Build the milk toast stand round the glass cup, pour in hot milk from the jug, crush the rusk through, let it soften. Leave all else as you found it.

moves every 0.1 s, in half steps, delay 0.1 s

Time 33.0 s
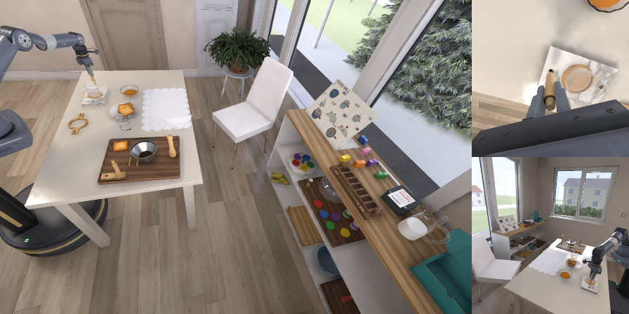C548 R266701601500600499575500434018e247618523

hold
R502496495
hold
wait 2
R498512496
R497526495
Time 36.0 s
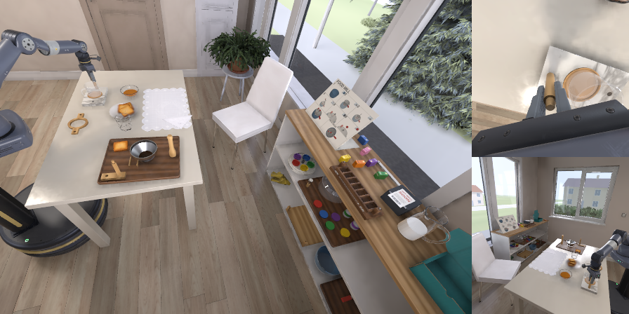C548 R266712600500600499575500434018e247623524

hold
hold
hold
R501498497500500500520
hold
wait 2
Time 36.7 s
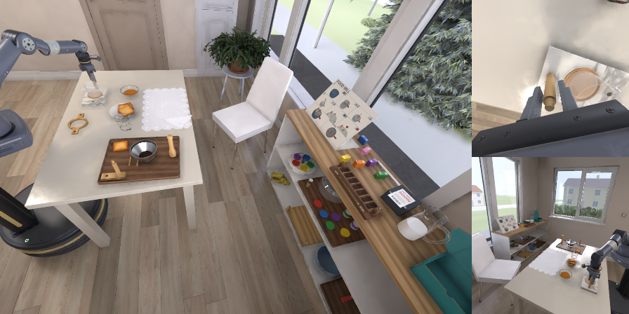C548 R266712600500600499575500434035e247623524

hold
R498480496
R499460498
R499444498
R501438497
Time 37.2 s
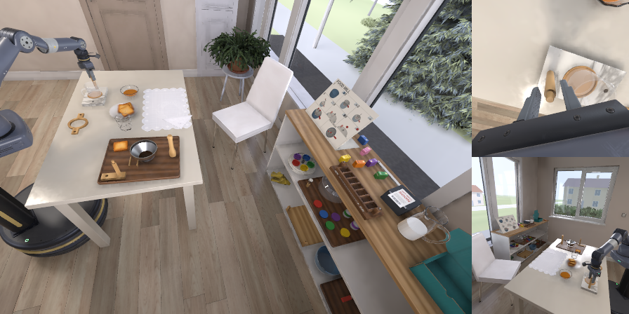C548 R266705600500600500575500434038e247619523

R502438492
R508448485
R518462465
R530472443
R542478423
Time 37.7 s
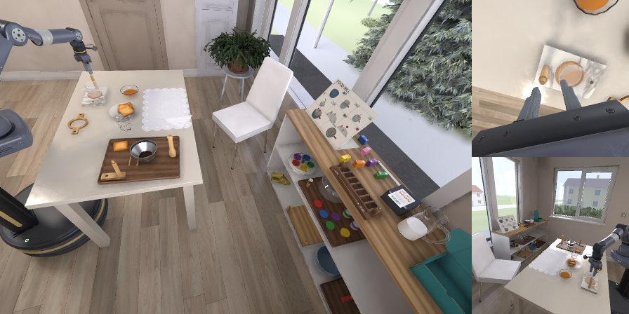C548 R269693595500600500575500434038e247611519

R549482410
R551486404
R552488402499498498500
R553492404
R553494404
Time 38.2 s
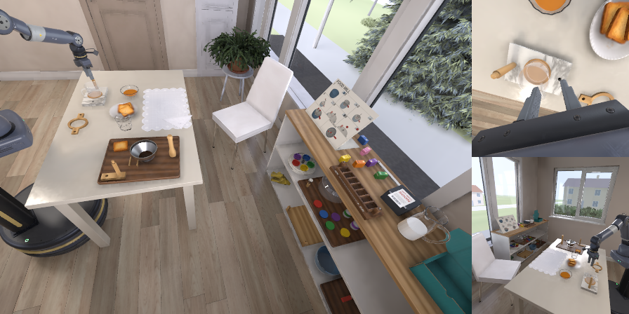C548 R283690571500600500576500435038e252592504

R552494402
R553494404
R553496401
R551498404500500500500
R553496404
